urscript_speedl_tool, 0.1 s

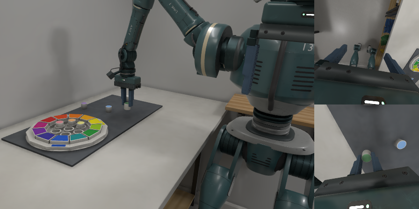R -106 355 1029, 3 100 -2, -84 4 55, 27. L 199 88 343, 0 100 0, -85 0 52, 110. Base. Camera 1215, 2 32 95, 100 -7 0

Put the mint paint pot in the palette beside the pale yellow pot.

speedl(in_tool([0.246, 0.023, -0.007, 0.17, 0.01, -0.08]), a=5) # right
rq_move(255) # right
speedl(in_tool([0.000, 0.000, 0.000, 0.00, 0.00, 0.00]), a=5) # left
rq_move(0) # left
set_base([0.000, 0.000, 0.00])
